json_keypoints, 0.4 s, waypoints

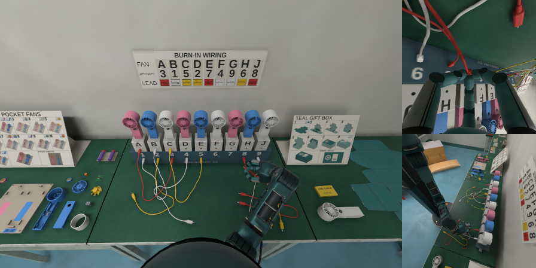R 532 -222 94, 59 48 -65, -31 87 37, 1, tips 0 -13 151, 11 7 151, 0 0 144. Base. Head 0 46. Camera 111 0 757, 70 0 -72, 0 -100 0
{"arm": {"points": [461.6, -280.0, 171.9, 535.1, -231.1, 89.9, 528.5, -212.5, 97.8], "thumb": [0.0, -13.0, 150.9], "index": [11.5, 6.6, 150.9], "middle": [-0.5, 0.3, 144.1]}, "base": [0.0, 0.0, 0.000], "head": [0.001, 0.798]}

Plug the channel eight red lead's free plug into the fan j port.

{"arm": {"points": [457.7, -290.9, 195.7, 549.4, -290.7, 115.7, 554.3, -252.9, 132.1], "thumb": [0.0, 13.6, 133.4], "index": [-21.1, -11.9, 122.9], "middle": [18.1, -10.3, 127.2]}, "base": [0.2, 0.0, 0.001], "head": [0.005, 0.800]}
